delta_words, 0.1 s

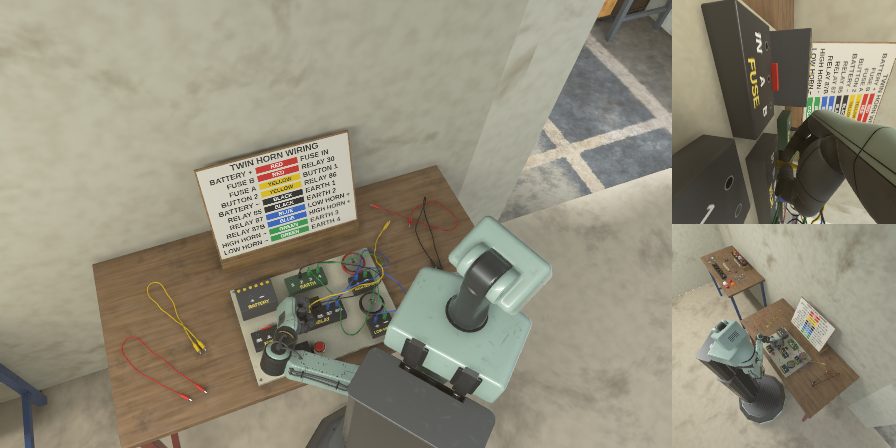R -34 1523 701, 67 61 42, -48 -7 87, 0, tips 19 45 127, 24 67 132, 8 54 76, -13 51 67. Base. Camera 1574, 2 83 56, 100 -3 0

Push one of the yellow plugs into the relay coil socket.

R right 1 down 7 tipaway 0t506521487i505476483m500500500r500500500 B500500500
